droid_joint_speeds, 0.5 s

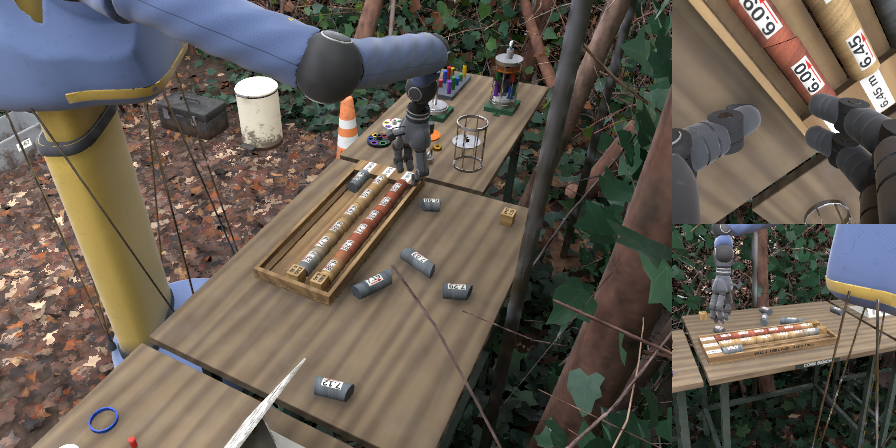R joints 75 28 -97 87 -71 -7 38, 769 -78 104, -5 12 -99, -34 93 13, 39, tips 0 -31 176, 15 30 178, -15 30 178. Torso joints 866. Base. Camera 605 -1410 953, -3 79 -61, 100 1 -4

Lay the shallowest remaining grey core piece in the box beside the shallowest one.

[-0.10, 0.00, 0.07, -0.26, 0.09, -0.07, 0.47, 0.75, 0.000, 0.000, 0.000, 0.000, 0.000, 0.000, 0.000, 0.000, 0.000, 0.000, 0.000, 0.000, 0.000]
